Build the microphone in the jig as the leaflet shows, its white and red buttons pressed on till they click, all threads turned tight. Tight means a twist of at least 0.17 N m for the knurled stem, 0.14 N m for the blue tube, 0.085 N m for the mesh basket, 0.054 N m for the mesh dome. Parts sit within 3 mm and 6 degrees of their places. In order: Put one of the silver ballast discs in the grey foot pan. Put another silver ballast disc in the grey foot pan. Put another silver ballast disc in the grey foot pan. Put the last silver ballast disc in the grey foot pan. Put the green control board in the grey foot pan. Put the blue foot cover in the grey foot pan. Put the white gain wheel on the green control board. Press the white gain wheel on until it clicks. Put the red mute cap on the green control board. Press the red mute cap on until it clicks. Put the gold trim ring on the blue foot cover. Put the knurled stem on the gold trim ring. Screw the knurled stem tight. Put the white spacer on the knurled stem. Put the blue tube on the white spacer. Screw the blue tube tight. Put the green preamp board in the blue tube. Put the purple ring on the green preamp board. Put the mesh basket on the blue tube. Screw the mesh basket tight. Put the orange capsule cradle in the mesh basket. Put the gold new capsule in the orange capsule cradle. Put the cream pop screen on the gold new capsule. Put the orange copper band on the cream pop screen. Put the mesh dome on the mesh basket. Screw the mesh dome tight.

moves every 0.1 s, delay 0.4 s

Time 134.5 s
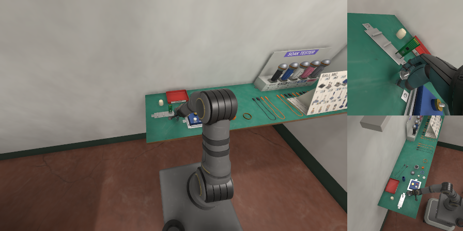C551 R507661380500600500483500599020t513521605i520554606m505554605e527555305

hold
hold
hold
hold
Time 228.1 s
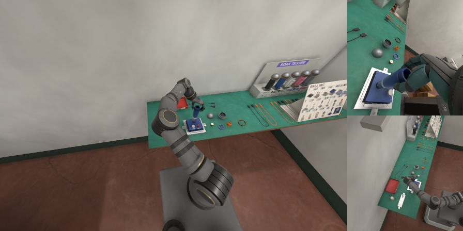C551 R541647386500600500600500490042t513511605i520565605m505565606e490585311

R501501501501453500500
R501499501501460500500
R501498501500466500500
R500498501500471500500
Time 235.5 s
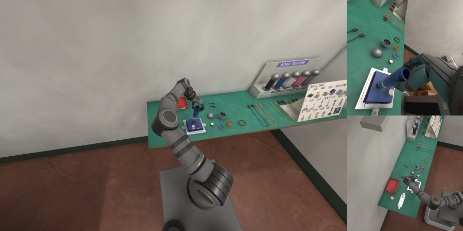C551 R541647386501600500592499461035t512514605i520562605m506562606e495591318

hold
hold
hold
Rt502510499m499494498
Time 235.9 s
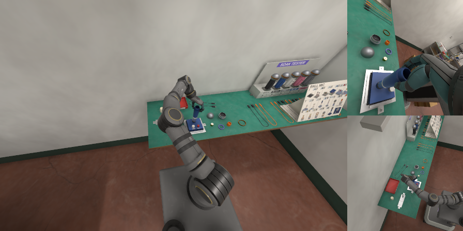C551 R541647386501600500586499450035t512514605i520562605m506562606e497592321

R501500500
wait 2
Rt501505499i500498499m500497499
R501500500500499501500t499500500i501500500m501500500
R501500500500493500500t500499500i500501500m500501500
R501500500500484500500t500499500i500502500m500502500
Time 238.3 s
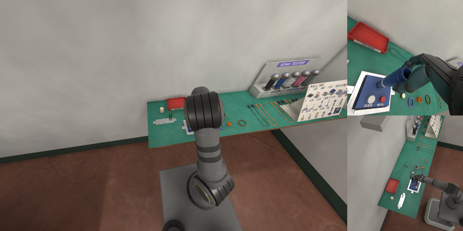C551 R541647386501600500524500597049t513508605i520570605m505570606e526552300

R500499501500464501500
R500499501500456501500
R500499501500448501500e537520515
R500500500500442501500
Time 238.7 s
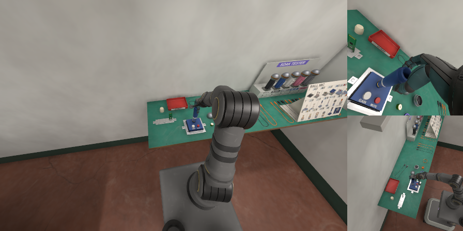C551 R541647386501600500490500599049t513508605i520570605m505570606e543552299

R499500500499439501500
R500501500499438500500
R501501499499438500500
R501501499500443500500
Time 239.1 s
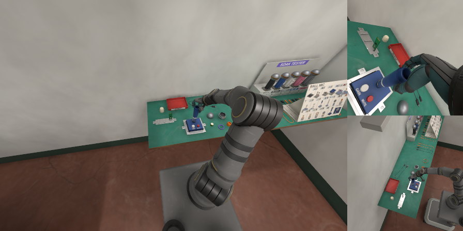C551 R540647387501600500436500577049t513508605i520570605m505570606e556559304

R501500499499450500500
R500500499499461500500
R500500499499472500500
R500500499500485500500
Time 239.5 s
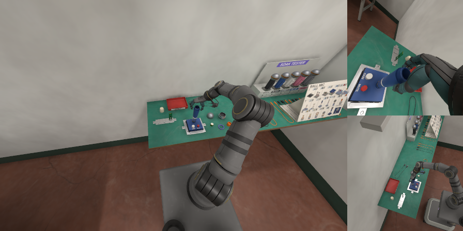C551 R540647387500600500400500508049t513508605i520570605m505570606e561573316

hold
R500499500
hold
hold
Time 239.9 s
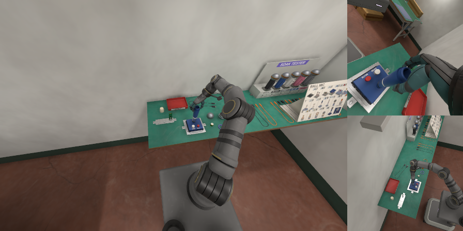C551 R540647386500600500408500462049t513508605i520570605m505570606e559582323

hold
hold
R499500500
R499499500
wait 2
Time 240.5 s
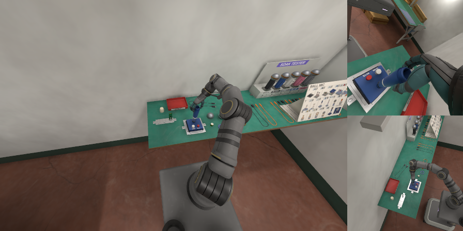C551 R540647386500600500408500460049t513508605i520570605m505570606e559582324

R500500500
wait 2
R500500500500499500500t500505500i500495501m500495500
hold
Rt500505500i500495500m500495500
Rt500504500i500494500m500494500
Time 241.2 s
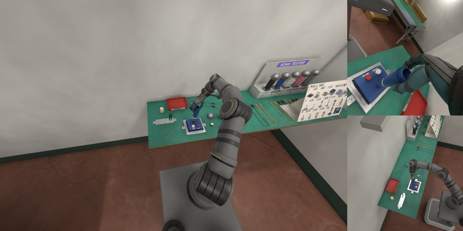C551 R540647386500600500408500460049t513508605i520570605m505570606e558582324

R500500500500499500500t500504500i500494500m500494500
R500500500500500500500t500499500i500499500m500494500
R500500500500507500500t500503499i500498499m500499499
R500499500500516500500t500508499i499496499m500498499
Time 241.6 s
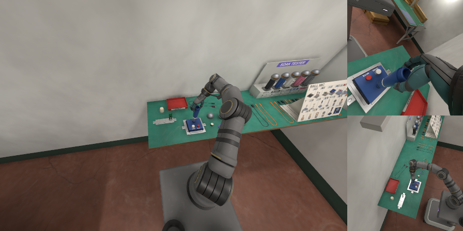C551 R540647386500600500409500459039t513513605i520564606m505564606e558583324

R500499500500528500500t500507499i499497499
R500499500500537500500
R500499500500546500500
R500499501500553500500i500497500
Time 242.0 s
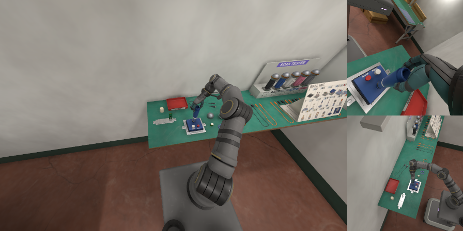C551 R540647386500600500406500466036t513513604i520562605m505562606e559581322

R500499501500557500500
R500500500501558500500
R501500500501558500500t502507499m500497499
R501500500501557500500i499497499
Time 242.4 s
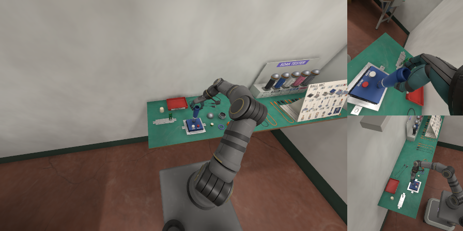C551 R540647386501600500402501521036t512513604i520562605m505562606e561569312

R501500500500552500500t502508499i499496499m500496499
R500500500500546500500i499495499
R500500501500539500500
R500500501500533499500
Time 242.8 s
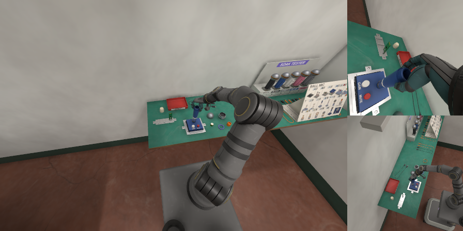C551 R540647386500600500443500582036t512514604i520562605m505562605e554557302

R500500500500528499500
R500500500500526499500
R500500500500525500500
R500500500500524499500
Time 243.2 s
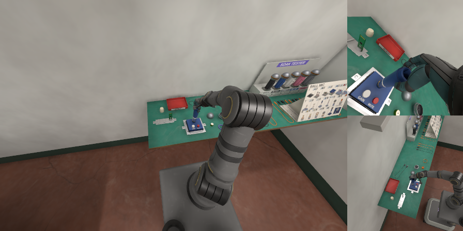C551 R541647386500600499493500600035t512514604i520562605m505562605e540552299

R500500500500524499500
R500500501500525499500
R500500501499528499500
R501500500499531499500e443530504
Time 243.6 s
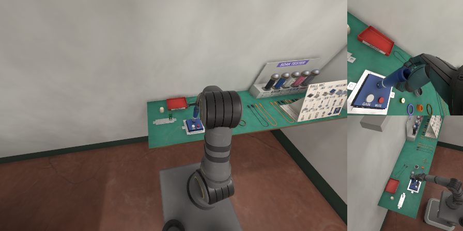C551 R541647386499600500526500597035t512514604i520562605m505562605e524553299

R500500500499537499500
R500499500500543499500
R500500501500545499500
R500500500500543499500t502506499
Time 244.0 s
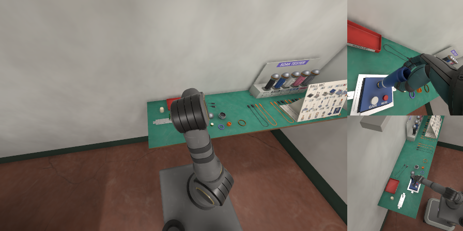C551 R541647386499600500558501581035t513514604i520562605m505562605e506560300

R500500500500534499500t502505500i499496500m500497499
R501500500500525499500
R501500500500514500500
Rt502506499
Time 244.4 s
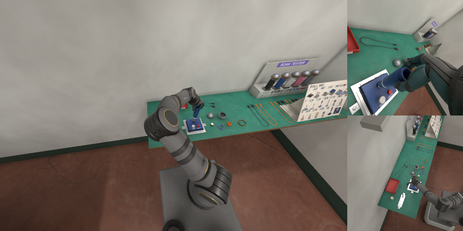C551 R541647386500600500592500539035t513514604i520562605m505562605e490576304

R501500500500502500500t503507499m500496499
Rt503508499i499495499
hold
hold
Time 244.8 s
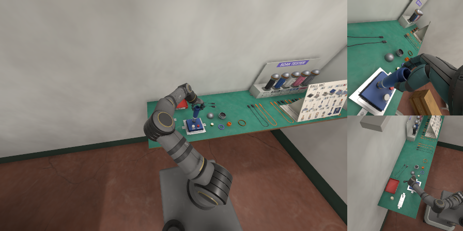C551 R541647386500600500599500517036t512514604i520562606m505562605e489582307

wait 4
Rt504512499i499494499m500494499
Rt505519497i499491498m500491498
Rt505519496i499490498
Rt504520496i499489498m499490497
R502500500500504500500
R502500500500509500500t504519496
R501500500500515500500
R501500500500519500500
R501500500500522500500
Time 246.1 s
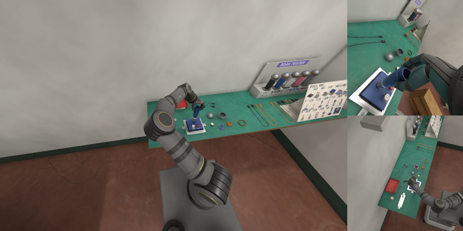C551 R541647386500600500599499516034t513515605i521561606m505561605e489582308

R501500500500524500500
R501500499500524500500
R501501499500523500500t508519496
R501501499500519501500
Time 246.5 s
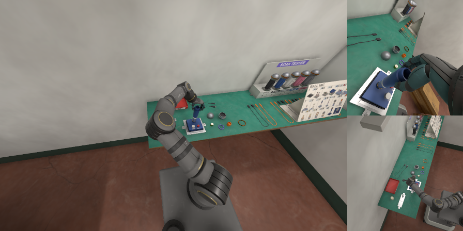C551 R541647386501600500600499497033t511515605i521561606m505561605e490586312

R501500499500514501500
R501500500500508500500
Rt510520495i497490497
hold
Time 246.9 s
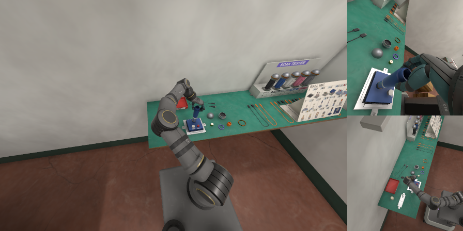C551 R541647386501600500595499468033t510515604i521561606m505561605e494590317

hold
Rt505510499i498495499m500495499
Rt499500500i501500500m500500501
Rt500499500i500501500m500501500
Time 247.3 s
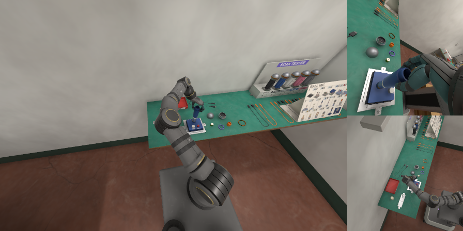C551 R541647386501600500592499460033t510515604i521560605m505561605e495591319

Rt501499500i500502500m500502500
Rt501499500i500502500m500502499
Rt501498500i500503500m500503500
Rt502494500i500508500m500507500
Rt502495500i499506500
Rt502498500
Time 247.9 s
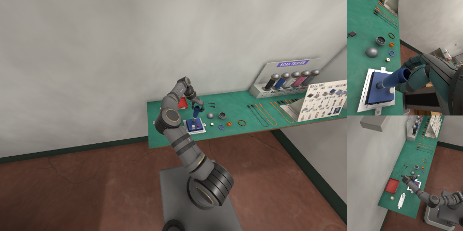C551 R541647386501600500592500460038t510512604i522563605m505563605e495591319

Ri499501500
Rt501501500m501500500
Rt501501500
hold
hold
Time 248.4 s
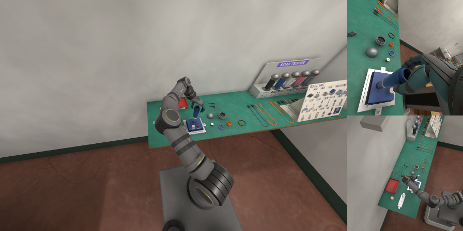C551 R541647386501600500591500460048t512508604i520570605m505569606e495591319

hold
R501499500
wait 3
Rt500505500i500495500m500495500
hold
Rt500505500i500495500m500495500
Rt500499500i500495500m500494500
Rt500499500i500495500m500494500
Ri500495500m500494500
Ri500495500m500500499
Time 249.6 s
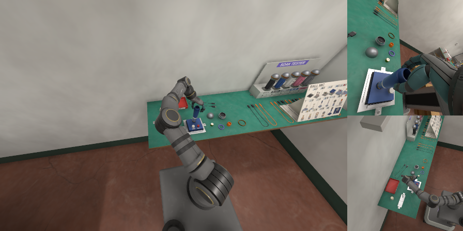C551 R541647386501600500591500460041t513512604i520565605m506565606e495591319

Rt500506500i499498500m500498499
Rt501513499i499496499m500495498
Rt501517497i499494498m499492497
Rt501513498m499493498
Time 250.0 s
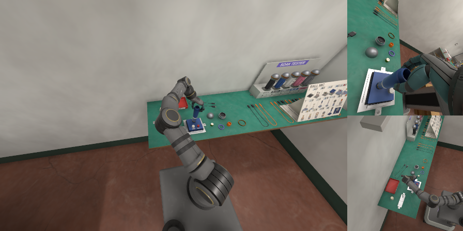C551 R541647386501600500591499460038t512510604i521560606m506561605e495591319

Rt501513498i499492498m500492498
R501499500500498500500t501513498m500492498
R501500499500493500500t501514498
R500500500500488500500
R500500500500486500500
R500500500499489500500t500516498m500492498
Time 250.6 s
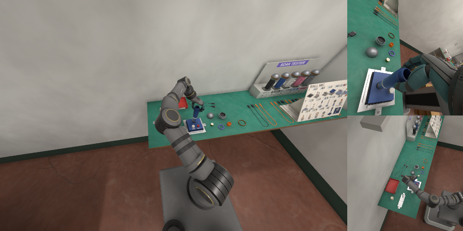C551 R541647386501600500592500460035t512513604i520561605m505560605e495591319

Rt499518497i499491499m500492498
R501500500500497500500t497519496i499490498m500491497
hold
Rt496518496
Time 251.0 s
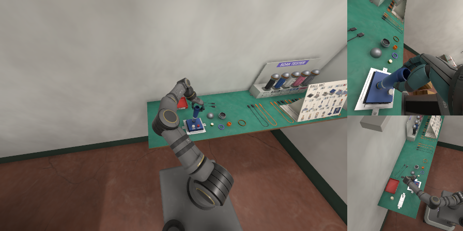C551 R541647386501600500597499474034t515513605i520561605m505559605e492589316

hold
Rt497509499i500495499m500496499
Rt501500500i500501500m500500501
Rt500499500m500501500
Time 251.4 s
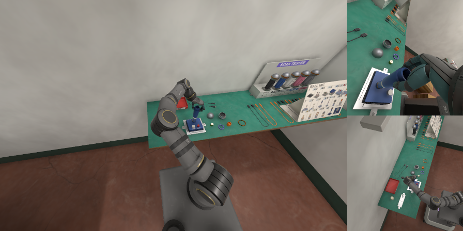C551 R541647386501600500597499477037t516511605i520562605m505560606e492589315

Rt500499500i500502500m500502500
Rt499499500i500502500m500502499
Rt499498500i500503500m500503500
Rt498495500i500507500m500509500
Rt498496500
Rt498499500m501506500
Rt498501500
hold
Rt499501500
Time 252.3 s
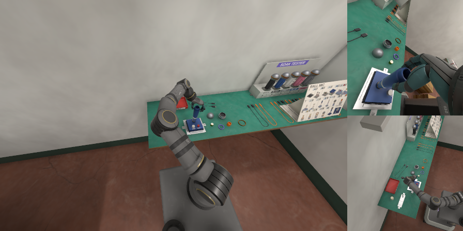C551 R541647386501600500597499477048t515507605i520568605m505568605e492589315

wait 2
R500491500
R500481500
R498470501
R495466502500497500500
R489473503500487500500e495488488
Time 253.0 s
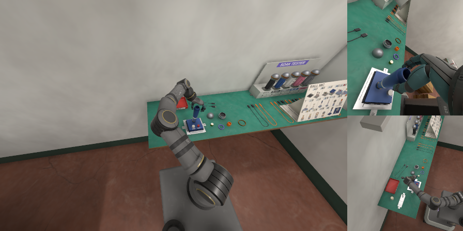C551 R541647386501600500597499477048t513509605i520570605m506570605e492588315

R484486504500477500500
R479496504500470500500
R476499505500467500500
R473502506499466500500
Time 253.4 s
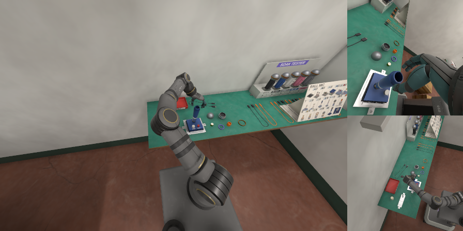C551 R539636387501600500598500482048t513509605i520570605m506570605e492584313

R472504506499466500500
R473508506500467500500
R474513506500467500500
R474518506500467501500
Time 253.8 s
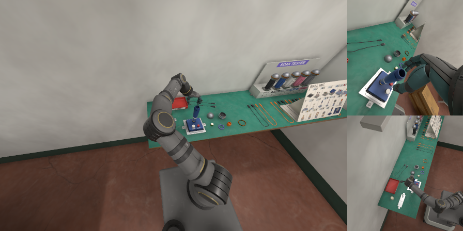C551 R530635389501600500597499523048t513509605i520570605m506570605e488578304

R473521506500467501500
R474522506500467501500
R474522506500467500500
R474523507500467500500
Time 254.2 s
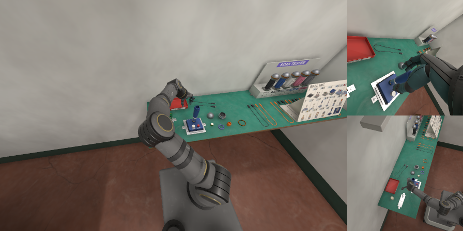C551 R520639391501600500579500562048t513509605i520570605m506570605e488572298

R473524507500466501500
R473523506500466501500
R474522506500467501500
R476519506500469501500
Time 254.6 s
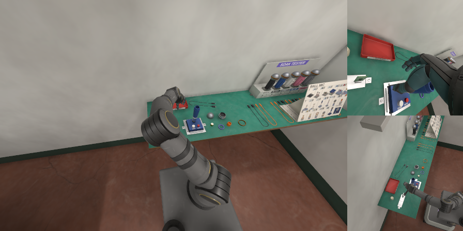C551 R510648393501600500546500589048t513509605i520570605m506570605e493567298

R479517506500473501500
R484513504500479501500
R489509503500486501500
R494504502500492501500
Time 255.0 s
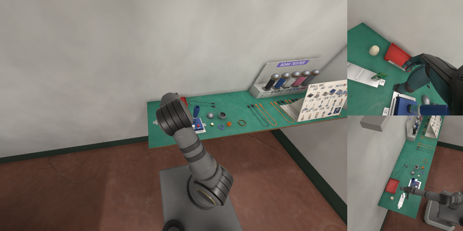C551 R500657395501600500505500600048t513509605i520570605m506570605e505564305

hold
hold
hold
hold
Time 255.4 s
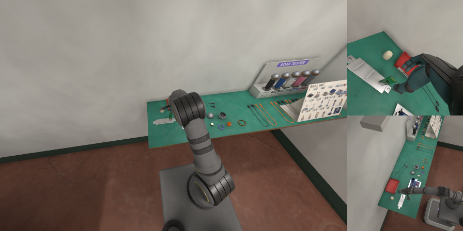C551 R494660396501600500483500599048t513509605i520570605m506570605e512564311

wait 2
R501501499501500500500t500505500i500495500m500494500
R501502499t500511500i500489500m500489500
R501503499501500500500t500511500i500488500m500488500
R501503499501501500500t500511500i500487500m500488500
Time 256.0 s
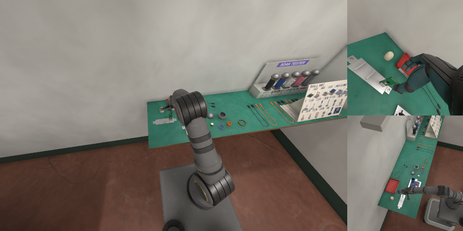C551 R494661396500600500483500599048t513509605i520570605m506570605e513564311

R501503499t500510500i500494500m500495500
R501503499502501501500t500504500i500495500m500495500
R501504499t500504500
R501504499t500505498i499495499m500495499
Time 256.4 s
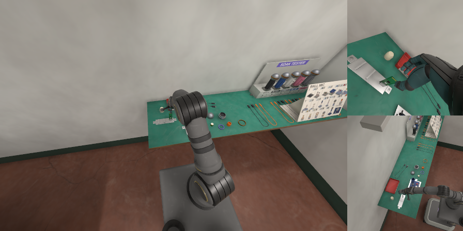C551 R495662396500600501483499599025t513519605i520557606m506558605e513564311

R501503499501500500500t500502500i500499500m500499500
R501504500
R501507500501500500500
R501511500i500501500
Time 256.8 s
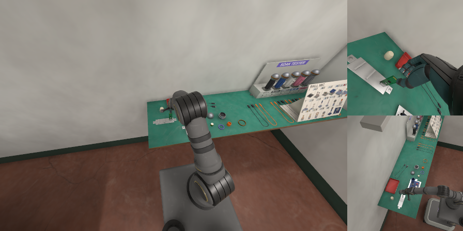C551 R495663396499600503484497599014t513526605i520552605m506552605e513564312

R501513499
R500513500
hold
hold
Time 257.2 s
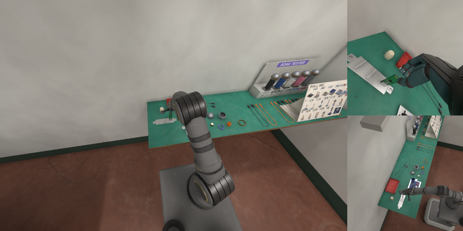C551 R495666395500600504484496599013t513526605i520552606m506552605e513566313

R501500500
hold
hold
Rt500504500i500497500m500497500
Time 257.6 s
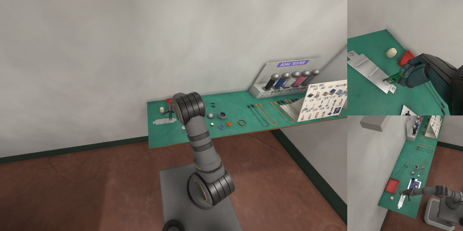C551 R495669395500600504484496599014t513526605i520552605m506552605e513567314

Rt500506500i500495500m500495500
Rt500506500i500494500m500494500
Rt500506500i500494500m500494500
Rt500506500i500494500m500494500
Rt500503499i499498499m500498499
Rt500505498i499498499m499498499
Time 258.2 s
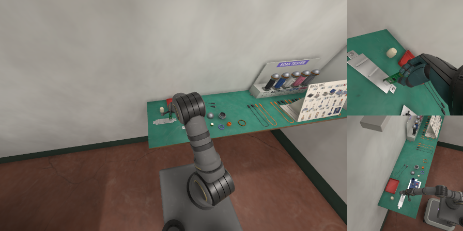C551 R495669395500600504484496599007t513530605i520549606m506549606e513567314

R501496500
R501492501
R501487500t500503499m500498499
R500485500
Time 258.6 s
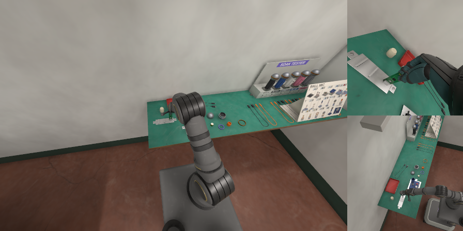C551 R495669395500600504484496599000t513533605i520545606m506545606e513567314

R500485500
R500486500
R501491500
hold
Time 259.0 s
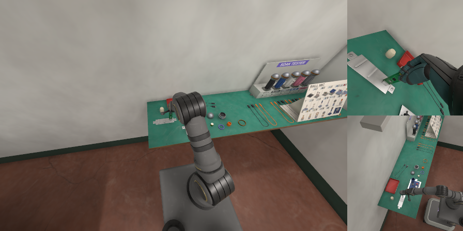C551 R495666395500600504484496599000t513534605i520545606m505545606e513565312

hold
hold
R506493499
R512484498
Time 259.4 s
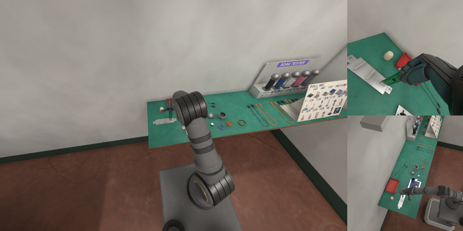C551 R495662395500600504484496599000t513534605i520545606m505545605e513564311

R521471496
R528461494501500500500
R536452493
R540446492
